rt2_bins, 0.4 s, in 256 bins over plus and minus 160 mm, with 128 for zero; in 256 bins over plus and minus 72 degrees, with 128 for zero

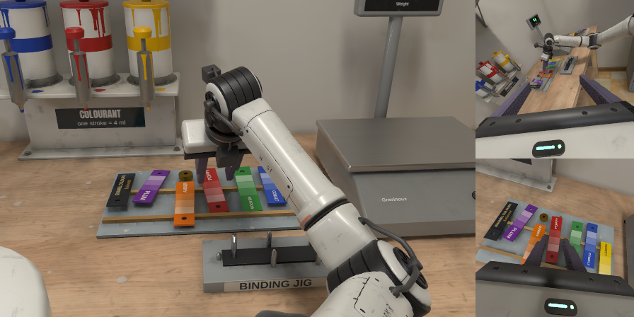R 656 -378 68, 61 -5 -79, -8 -100 0, 43. L 362 15 279, 39 -84 -38, -91 -29 -30, 128. Camera -45 -192 458, 85 -28 -44, -31 -95 1

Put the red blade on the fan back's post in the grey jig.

0 128 128 104 128 128 127 169 128 128 128 128 128 128 0
